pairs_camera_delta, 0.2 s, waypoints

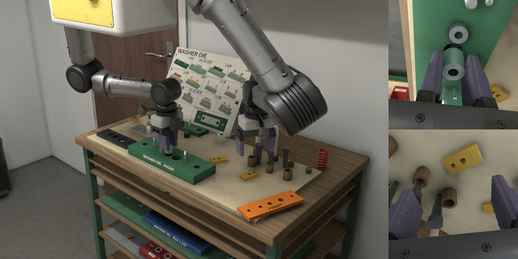R 181 55 1210, 2 92 40, -97 11 -22, 82. L -83 44 1301, 1 92 39, 69 -29 66, 24. Base. Camera 635, -1 -92 -39

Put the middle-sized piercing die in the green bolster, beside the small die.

R: position x=+0 y=+0 z=+0 | L: position x=+1 y=+7 z=+3 rotation rx=+0.0 ry=+0.0 rz=+0.0 grip=-9 | base forward=+0 left=+0 turn_left=+0.0
